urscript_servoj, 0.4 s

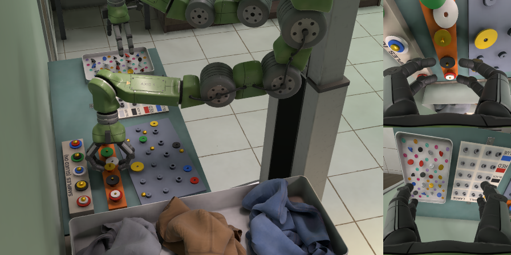R joints 35 -28 96 46 117 152 -8, 395 -419 164, 0 0 -100, 0 100 0, 126, tips 18 -74 147, 18 74 147, -18 74 147, -18 -74 147. L joints -22 12 54 30 21 -119 43, 580 80 58, 11 30 -95, -95 31 -1, 38, tips 18 27 131, 18 -27 130, -18 -27 130, -18 27 130. Torso joints 716. Base. Camera 803 1208 1174, -30 -70 -65, -92 38 0
servoj([0.6134, -0.4956, 1.6815, 0.8071, 2.0395, 2.6455, -0.1445]) # right
rq_move(0) # right
set_thumb([0.018, -0.074, 0.147]) # right
set_index([0.018, 0.074, 0.147]) # right
set_middle([-0.018, 0.074, 0.147]) # right
set_ring([-0.018, -0.074, 0.147]) # right
servoj([-0.3888, 0.2042, 0.9485, 0.5190, 0.3718, -2.0724, 0.7445]) # left
rq_move(178) # left
set_thumb([0.018, 0.027, 0.131]) # left
set_index([0.018, -0.027, 0.130]) # left
set_middle([-0.018, -0.027, 0.130]) # left
set_ring([-0.018, 0.027, 0.130]) # left
set_torso([0.716])
set_base([0.000, 0.000, 0.0000])

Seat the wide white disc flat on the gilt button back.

servoj([0.6129, -0.4961, 1.6849, 0.8062, 2.0359, 2.6503, -0.1479]) # right
servoj([-0.5213, 0.2646, 0.8615, 0.5119, 0.2972, -2.0520, 0.7615]) # left
rq_move(179) # left
set_thumb([0.018, 0.026, 0.130]) # left
set_index([0.018, -0.027, 0.131]) # left
set_middle([-0.018, -0.026, 0.130]) # left
set_torso([0.715])
set_base([0.000, 0.000, 0.0002])
